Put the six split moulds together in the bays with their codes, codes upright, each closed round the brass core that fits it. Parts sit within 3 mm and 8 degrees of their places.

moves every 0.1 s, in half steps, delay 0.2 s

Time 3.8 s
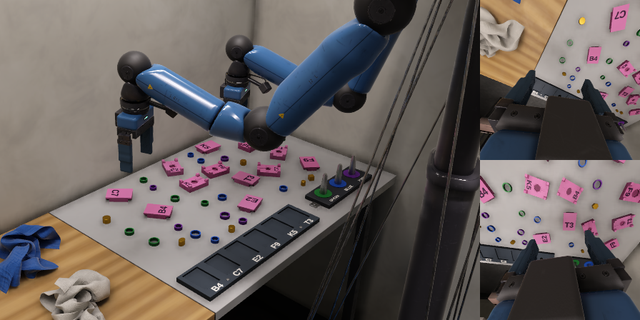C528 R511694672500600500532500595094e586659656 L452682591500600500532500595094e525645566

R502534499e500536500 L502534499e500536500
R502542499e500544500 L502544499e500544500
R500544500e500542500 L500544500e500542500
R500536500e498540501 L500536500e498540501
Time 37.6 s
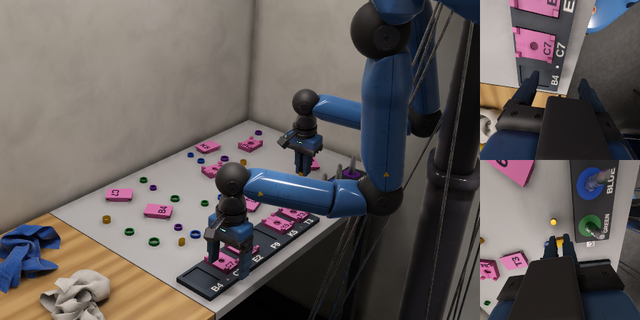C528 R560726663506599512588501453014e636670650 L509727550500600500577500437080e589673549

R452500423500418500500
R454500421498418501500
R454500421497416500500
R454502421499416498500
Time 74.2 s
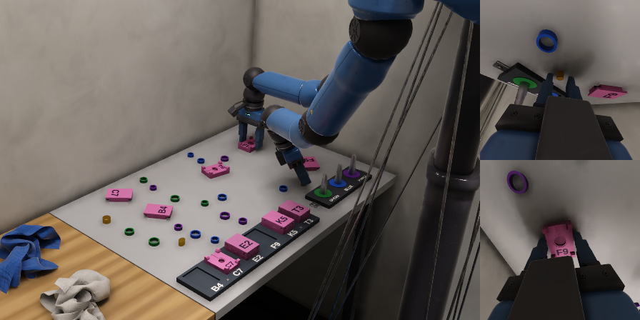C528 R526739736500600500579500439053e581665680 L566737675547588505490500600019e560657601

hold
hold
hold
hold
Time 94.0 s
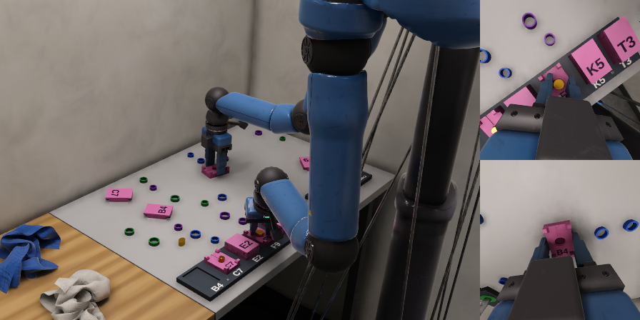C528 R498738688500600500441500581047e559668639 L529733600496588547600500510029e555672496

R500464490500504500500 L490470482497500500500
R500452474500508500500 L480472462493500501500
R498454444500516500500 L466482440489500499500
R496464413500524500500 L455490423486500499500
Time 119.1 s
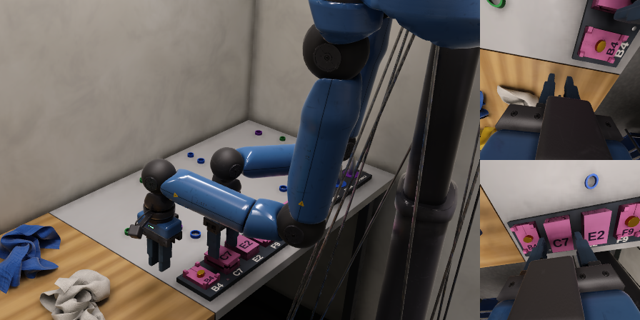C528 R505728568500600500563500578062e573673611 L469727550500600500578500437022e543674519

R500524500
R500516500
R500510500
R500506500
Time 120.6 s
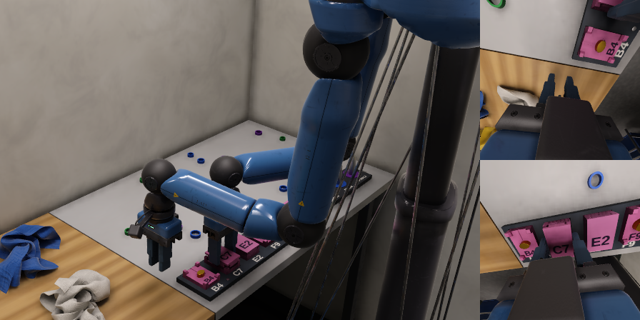C528 R505733568500600500564500577046e573673611 L469727550500600500578500437022e543674519

R496502501500496500500
R496502498500494500500
R499502496500502500500
R501502494501510502504
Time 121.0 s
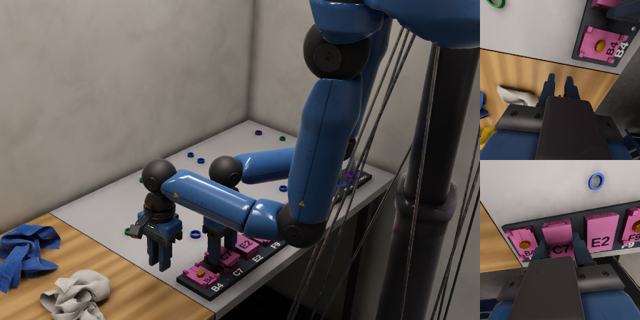C528 R505733569501600500561500579048e573673610 L470727550500600500578500437022e543674519

R502502496
R506502498498498501500
R506502501497492500500
R505502503499492498500
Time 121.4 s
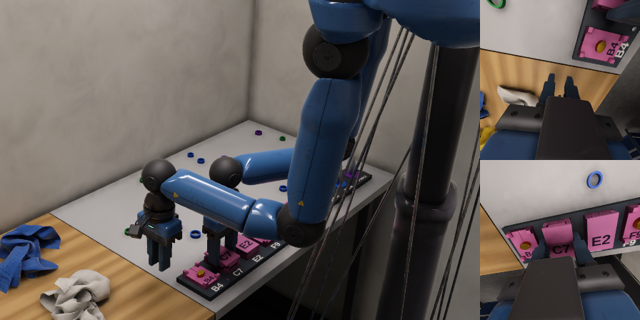C528 R505733568500600501565499576049e573673610 L469727550500600500578500437022e543674519

R501502504500502500500
R499502506500510500500
R495502504500506500500
R496502501500498500500
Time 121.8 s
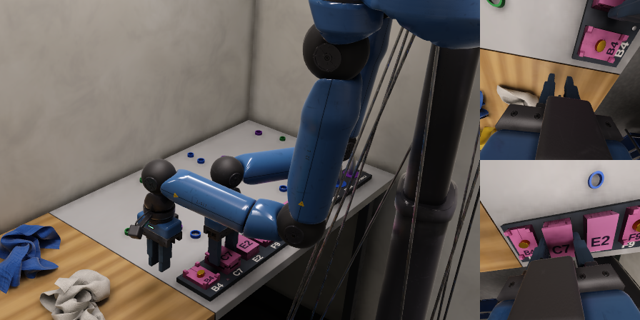C528 R506733569500600500564500577049e574673611 L470727550500600500578500437022e543674519

R496504498
R500506497
R500510497
R500514497
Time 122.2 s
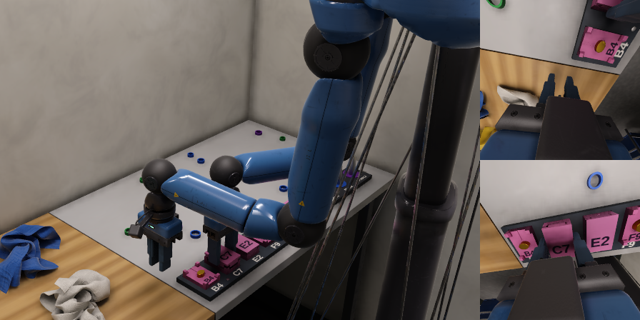C528 R505733569500600500564501577049e573673611 L470727550500600500578500437022e543674519

R499514498502498499500
hold
R499508498500500500500
hold
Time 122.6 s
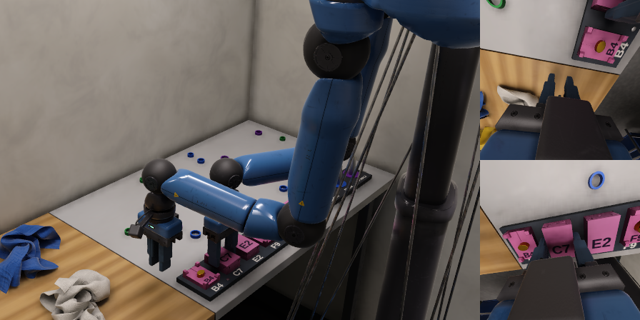C528 R505734569500600500563500577049e573673611 L470727550500600500578500437022e543674519

hold
R500504500500500500510
R500502500500500500508
hold
R500500497
hold
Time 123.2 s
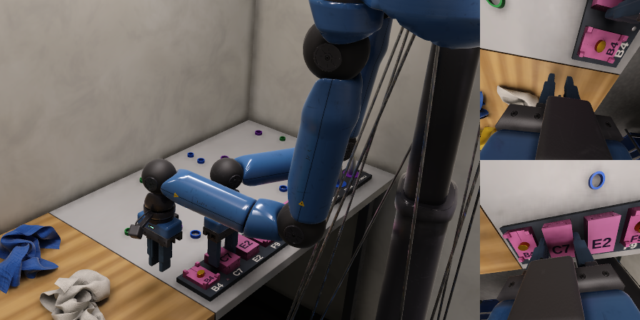C528 R505735569500600500563500577060e573673611 L469727550500600500578500437022e543674519

R500496500
R500486500
R500476500
R500476500
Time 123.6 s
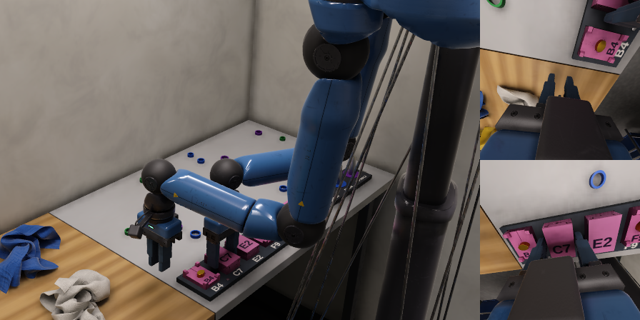C528 R505734568500600500563500577057e573673611 L469727550500600500578500437022e543674519

R501480502
R500488500
R500496500
hold
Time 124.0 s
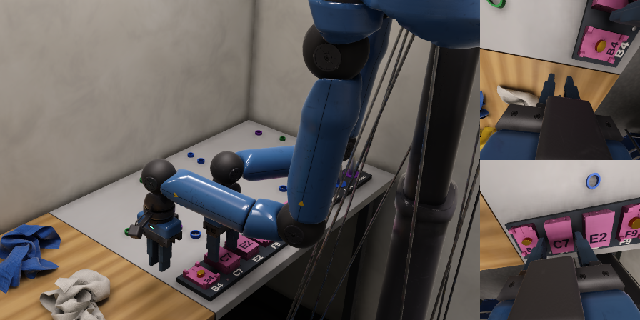C528 R505729568499600500563500577057e573673611 L469727550500600500578500437022e543674519

R500500500500500500464
hold
hold
hold
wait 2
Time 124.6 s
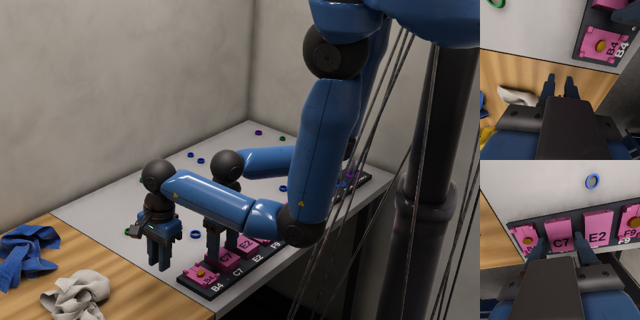C528 R505729568499600500563500577057e573673611 L469727550500600500578500437022e543674519

hold
hold
hold
R500504500
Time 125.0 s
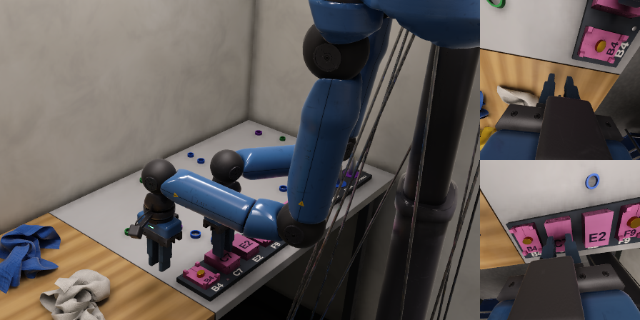C528 R505729568499600500563500577021e573673611 L469727550500600500578500437022e543674519

R500508500
R500512500
R500516500
R500516500
R500514500
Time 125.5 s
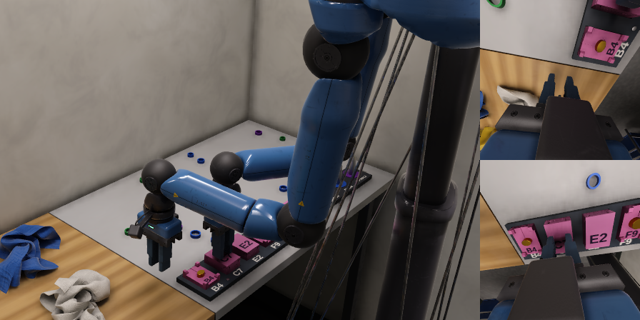C528 R505731568499600500563500577021e573673611 L469727550500600500578500437022e543674519

R500516500
hold
R501516502
hold
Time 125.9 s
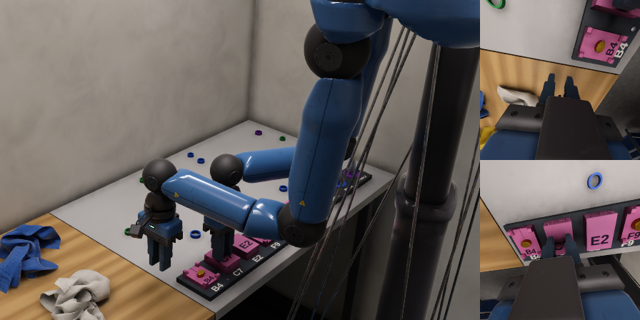C528 R505732568500600500563500577022e573673611 L470727550499600500578500437022e543674519

R501516502500500500500
hold
hold
R501502502
R503488500
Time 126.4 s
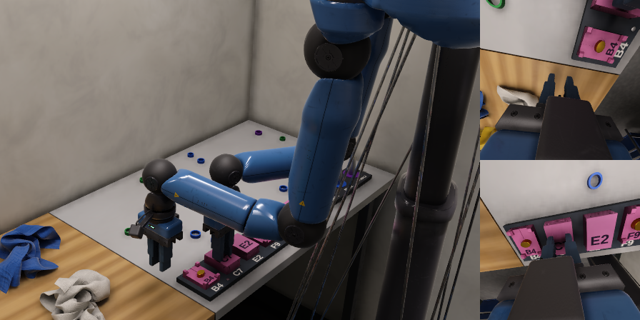C528 R505732568500600500563500577022e573673610 L470727550499600500578500437022e543674519

R500482500
R500484500
hold
R502496499
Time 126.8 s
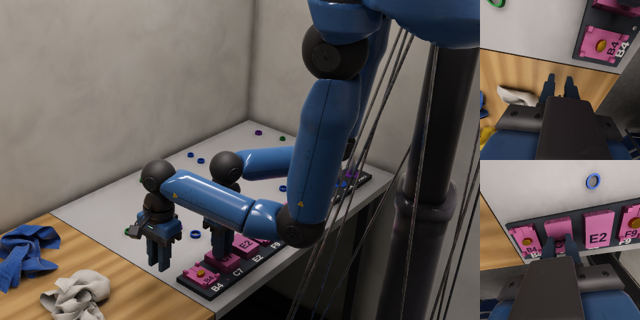C528 R505729568500600500563500577021e573673611 L469727550500600500578500437022e543674519

hold
hold
R504500507500500500540 L499502506500496500540
R508500519500502500540 L500504513502492499540
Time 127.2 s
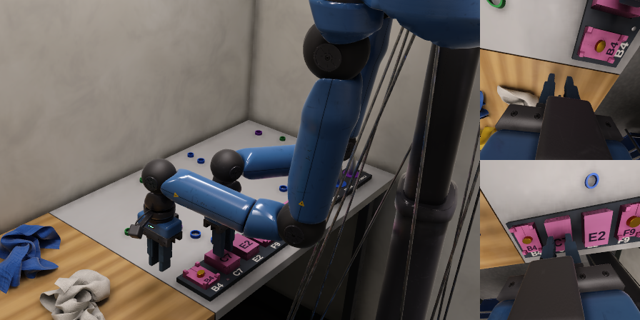C528 R505729568500600500563500577021e573673611 L469727550500600500578500437022e543674519

R515500534500506500540 L499504521502484499540
R523500551500508500540 L498504530502476499537
R530500571500510500533 L497502541503468497500
R535500590500512500500 L497500549503462497500
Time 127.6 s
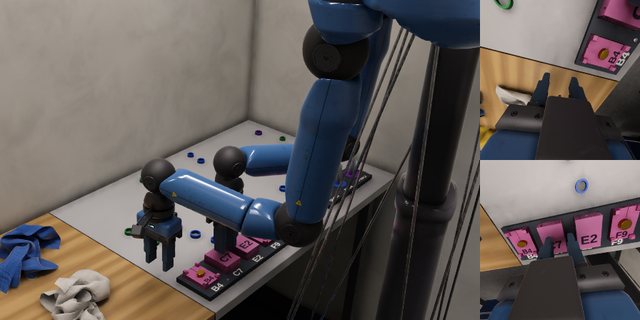C528 R508729576500600500566500575044e578674614 L469728554500600501585500447055e541674520

R536500607500516500500 L496500558504456499500
R537500617502518499500 L494500562506452498500
R536500620502516499500 L494500562507452499500
R534500620503516500500 L494498562507452499500
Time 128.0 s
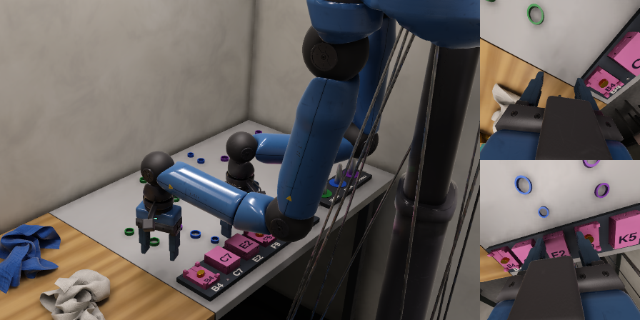C528 R516728598500600499574500567063e593674620 L468728566501600504597500477063e536673524

R532500621503518500500 L495500561507452499500
R533500623503518500500 L494500562506452501500
R533502623503516500500 L494498562506450501500
R533502623502516499500 L493498560506450501500
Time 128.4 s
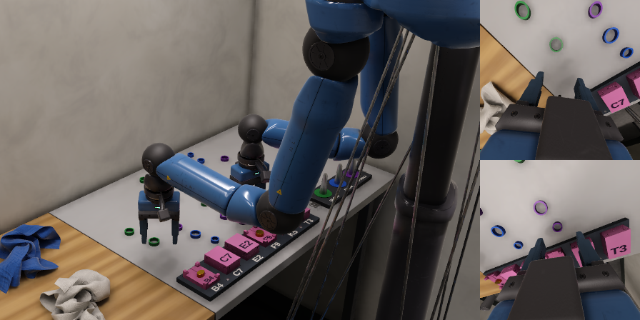C528 R523728625500600500582500557063e602672616 L466728580499600509599500513063e532672528

R536500620502518499500 L491500562507452502500
R539500620503518500500 L493500560505452503500
R544500619503516500500 L493498560505450503500
R549500617502516499500 L493498560505450503500
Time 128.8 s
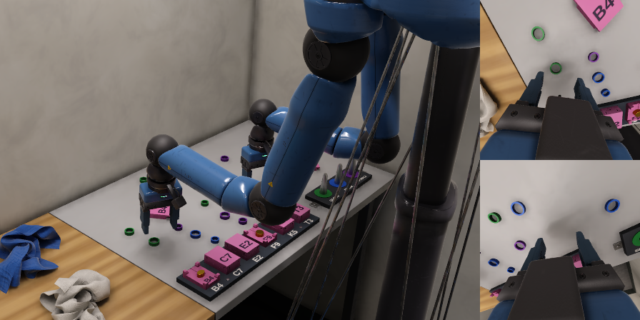C528 R531729651499600499589501546063e599672609 L465728594493599511587500549063e529670534

R554500613502516499500 L493500560505452503500
R560500611502518499500 L493500560505452503500
R566498609502518499500 L493498560504450505500
R573498605502516499500 L491498559504452505500
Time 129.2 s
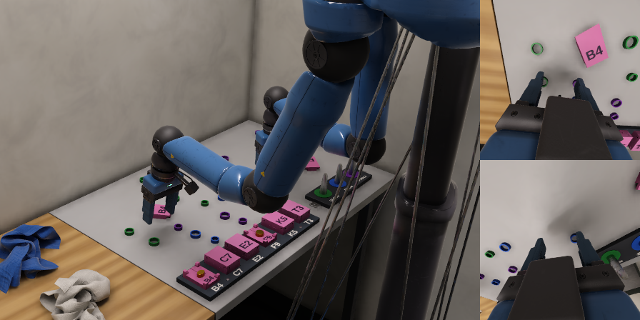C528 R542729676499600499594501534063e589674611 L463728607486598511564500577063e525667542

R583500598502516499500 L493500558504452505500
R589500590503516497500 L493500555502454506500
R586502577503514497500 L494502549502458506500
R578506563502512499500 L497508541503464503500
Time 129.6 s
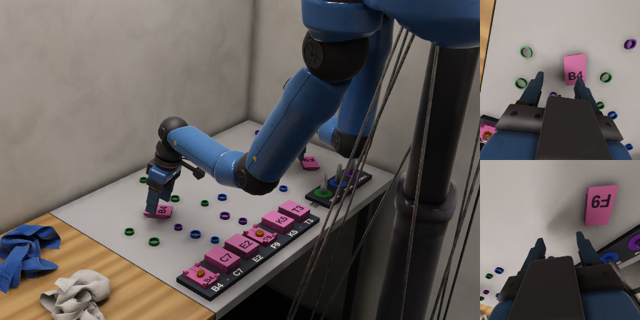C528 R559729697499600500598501522063e584674621 L461728620479598507532501595063e521661553

R557512544502510499500 L497512528501476502500
R534518526 L496514517501486502500
R517516512500502497500 L498514507501492502500
R505510503 L501512502
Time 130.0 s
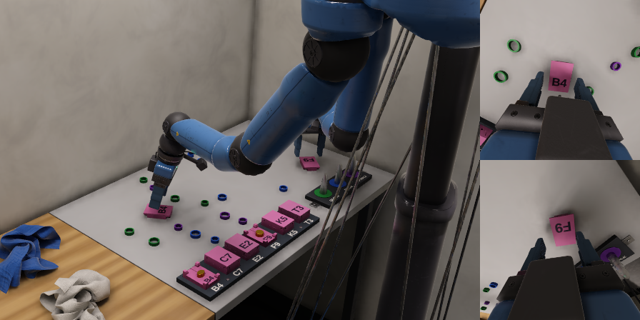C528 R572732707499600500599501515063e583673627 L460731627476597503512500599063e518656561

R500506500500500500500 L502506499
hold
hold
hold
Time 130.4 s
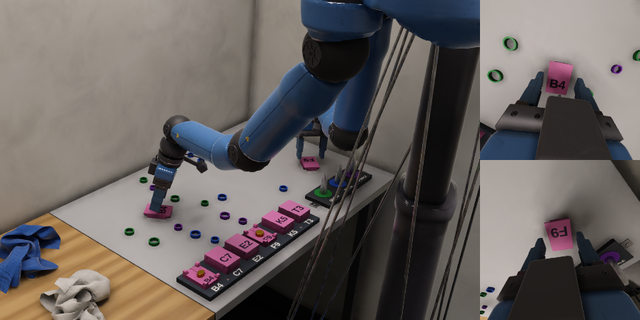C528 R573733707500600500599500515063e583673628 L460732627476597503511500599063e518656561

R499508498 L499510498
R499518498 L500520497
R499524498 L500524497
R499524498500500500490 L500524500500500500490
R500520500 L500518500
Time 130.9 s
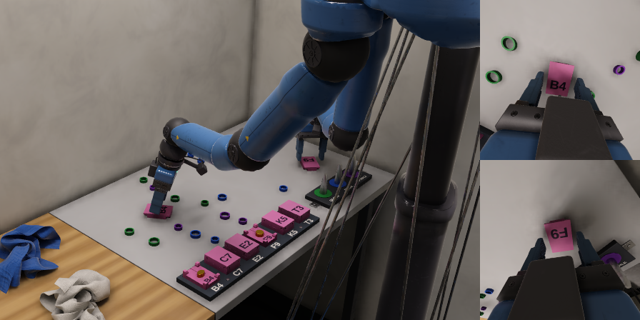C528 R573735707500600500599500515063e583673628 L460735627476597503511500599063e518655562

R500512500 L500512500
L500506500
R502500499
hold
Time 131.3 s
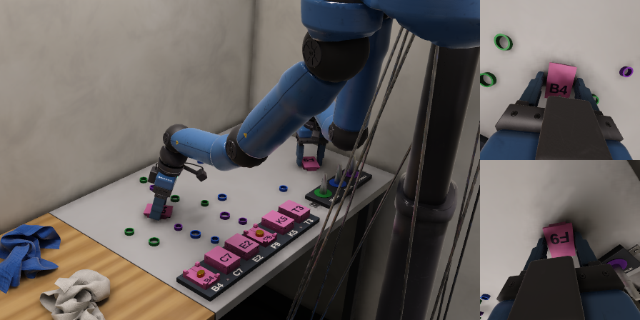C528 R572740707500600500599500515053e583673628 L460739627476597503511500599054e516653564

R500500500500500500491 L500498500500500500490
hold
R500500500
L500500500
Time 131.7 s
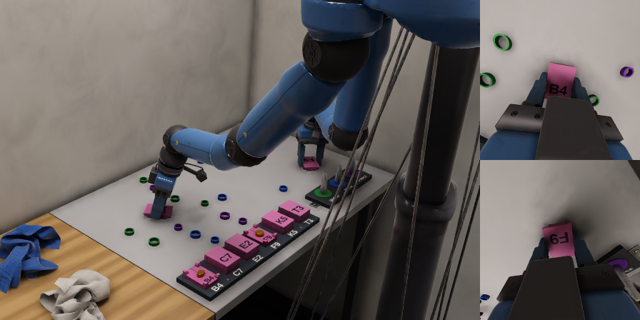C528 R573740707500600500599500515047e583673628 L460739627476597503511500599047e516653564

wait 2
R500490500 L500490500
R499478498 L502480499
R489464496500494500500 L503470495500502500500
R472452492500482500500 L505466488
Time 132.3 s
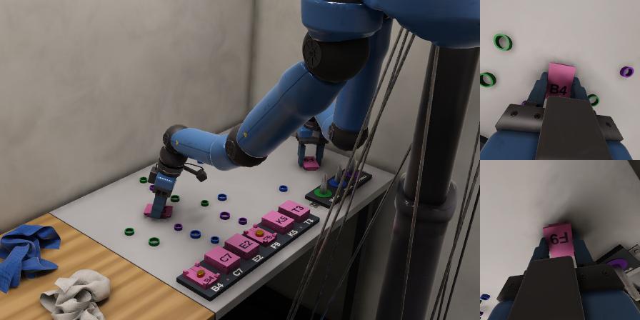C528 R572738707500600500599500515047e583673628 L460738627476597503511500599047e517654563

R441454481500462500500 L510462474500506500500
R412466469500442500500 L518462459500510500500
R398480457500426500500 L522472445500512500500
R396492448500418500500 L526486437499514498500
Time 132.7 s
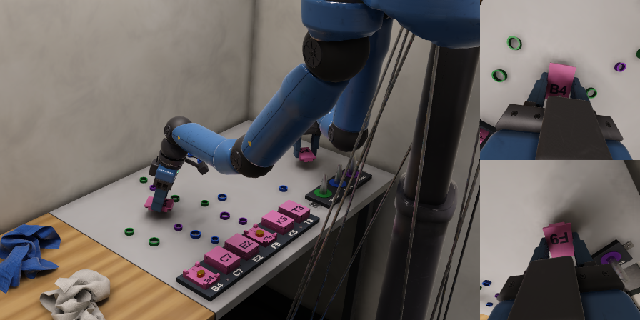C528 R566730705500600500596500530047e583674627 L461731624476597503514500599047e520659557

R403500442498416501500 L530496432499514498500
R414500439498414501500 L530498432500514500500
R426500434498414501500 L531500433498516501500
R436500428498414501500 L531500433498516501500
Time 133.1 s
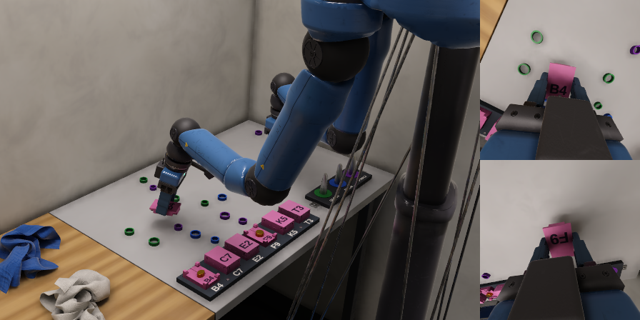C528 R541728692501600500556499583047e582674623 L468727609477597506525500597047e531669540

R446500425498414501500 L530500432500514500500
R454500421498414501500 L530500432500514500500
R464500418498416501500 L530500432500516500500
R472500415500416500500 L531500433500516500500
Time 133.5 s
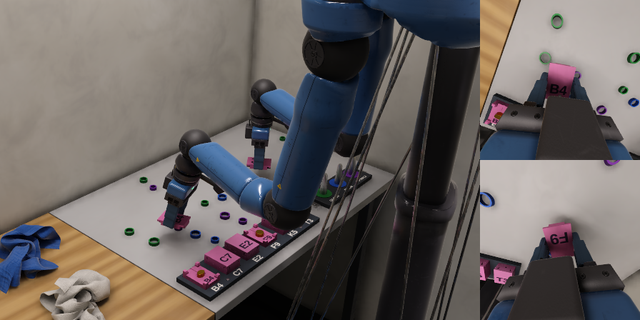C528 R528728676501600500494500600047e584674619 L475727594477597509536500593047e541673526

R479500411500414500500 L531500433500514500500
R486500411498416501500 L531500433500514500500
R492500408498416501500 L530500432499516498500
R498500406498414501500 L530500432497516500500
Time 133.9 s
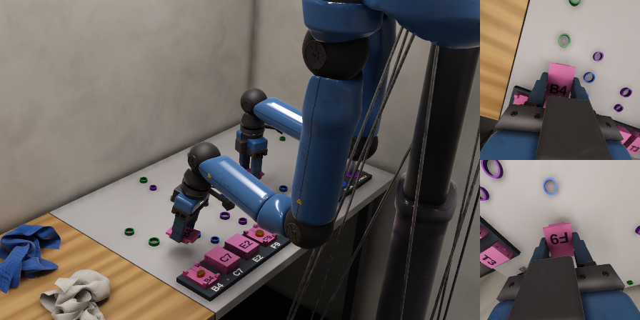C528 R522728657501600501434500575047e591674614 L481727579478597512547500588047e551674514

R503500402498414501500 L529500435498514501500
R507500401500416500500 L528502436500514500500
R510500399499416498500 L526502443500514500500
R514500398497416500500 L523500450500512500500
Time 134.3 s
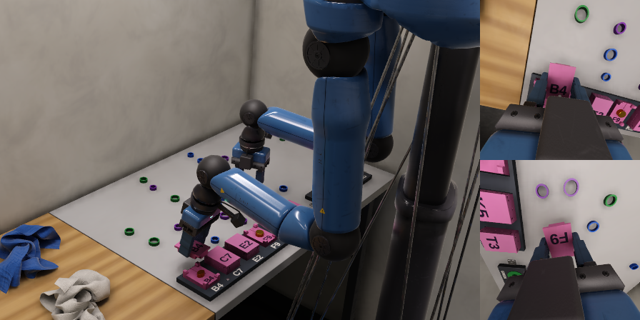C528 R523728636500600501402500520047e601673614 L488727565480597514557500582047e563672505

R517500398497416500500 L516502463500508500500
R517502401498420501500 L509506477
R516500412498428501500 L505508488498502501500
R514500426499440498500 L502510496
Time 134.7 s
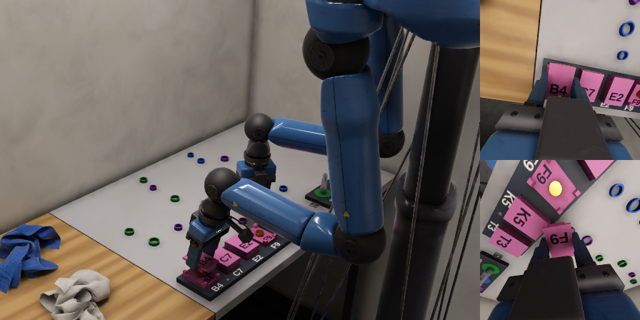C528 R526728614500600501409500458047e606671621 L493727555481597516563500578047e571670502

R511502444499456498500 L500508500
R506506464499472498500 L498506501
R503508482497486500500
R501508494
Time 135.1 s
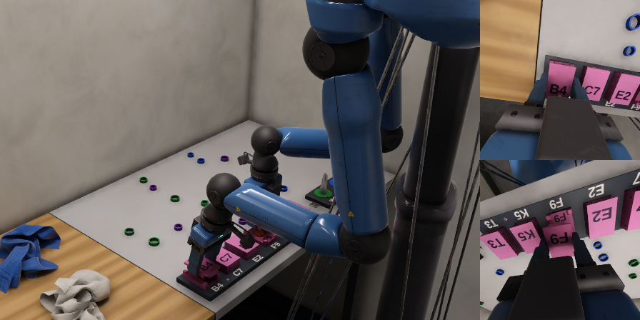C528 R529728599500600501434501425047e605671625 L493729554481597515564500577047e571670502

R500508500
hold
R500502500
hold
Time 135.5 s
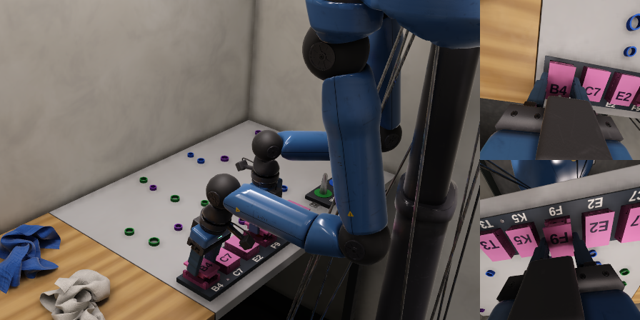C528 R530730598500600500437500422047e605671625 L493730554481597515564501577047e571670502

hold
hold
R500504500 L502504499
R500508500 L502508499
R499510498 L499510498
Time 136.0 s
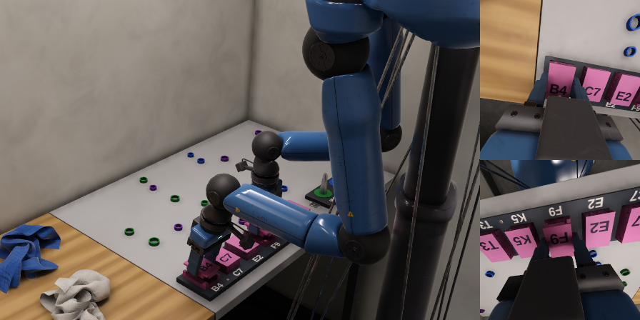C528 R530731598500600500437500422047e605671625 L493730554481597515564501577047e571670502

R499510498 L499512498
R500512500 L500512500
R500512500 L500512500
R500516500 L500516500
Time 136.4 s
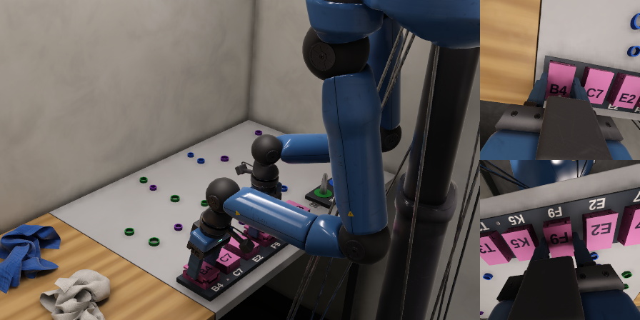C528 R529733598500600500437500422047e605671625 L493732554481597515564500577047e571670502

R500520500 L500514500
hold
L500508500499500498500
hold
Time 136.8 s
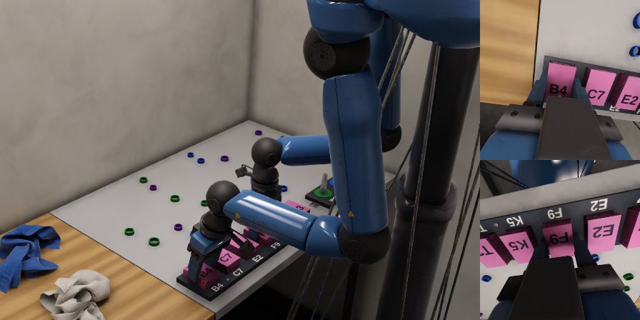C528 R529734598500600500437500422049e604671625 L493734554481597516564500577049e571670502

hold
L500506500499500498510
L500502500499500498509
L500500500
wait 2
